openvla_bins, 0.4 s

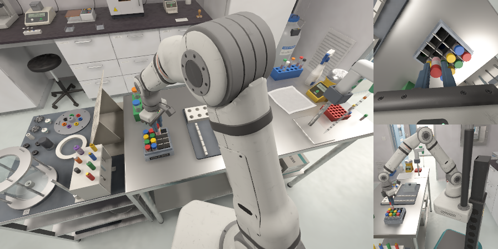R -124 9 720, 1 63 78, -50 68 -54, 21. Base. Head 13 51. Camera 700, 0 -63 -78

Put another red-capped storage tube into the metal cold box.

128 148 153 128 128 128 38 128 128 128 128 128
